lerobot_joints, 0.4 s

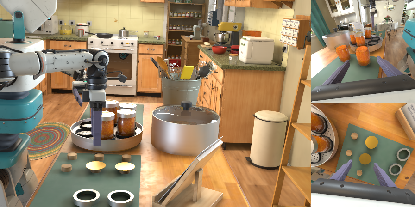R joints 132 68 -124 112 106 -90 31, 400 -344 126, 0 1 -100, 16 -99 -1, 84. L joints 98 109 -123 121 -25 49 -100, 334 258 80, 35 -87 -34, -93 -37 0, 108. Torso joints 386. Camera 496 -1515 561, 8 96 -26, 100 -7 5
{"right_j1.pos": 131.8, "right_j2.pos": 67.6, "right_j3.pos": -123.9, "right_j4.pos": 111.8, "right_j5.pos": 106.1, "right_j6.pos": -89.5, "right_j7.pos": 30.6, "right_grip.pos": 66, "left_j1.pos": 97.6, "left_j2.pos": 108.5, "left_j3.pos": -122.7, "left_j4.pos": 120.8, "left_j5.pos": -25.2, "left_j6.pos": 48.7, "left_j7.pos": -100.0, "left_grip.pos": 84, "t1.pos": 386.5}

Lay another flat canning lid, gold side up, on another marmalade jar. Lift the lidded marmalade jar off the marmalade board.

{"right_j1.pos": 126.0, "right_j2.pos": 70.2, "right_j3.pos": -125.4, "right_j4.pos": 113.1, "right_j5.pos": 100.4, "right_j6.pos": -84.6, "right_j7.pos": 20.8, "right_grip.pos": 66, "left_j1.pos": 97.6, "left_j2.pos": 108.5, "left_j3.pos": -122.8, "left_j4.pos": 120.8, "left_j5.pos": -25.2, "left_j6.pos": 48.6, "left_j7.pos": -100.0, "left_grip.pos": 84, "t1.pos": 386.5}
